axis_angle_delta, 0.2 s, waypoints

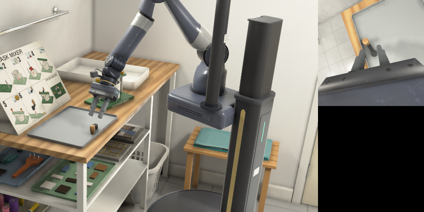R 269 470 70, -15 59 -80, 97 25 0, 33. Base. Camera -926 1541 769, 59 -72 -38, -76 -65 7

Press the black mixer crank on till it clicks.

position: 0.1 0.2 -1.9; rotation: -0.12 -0.02 -0.99 0.4
base: 0.0 0.0 0.0
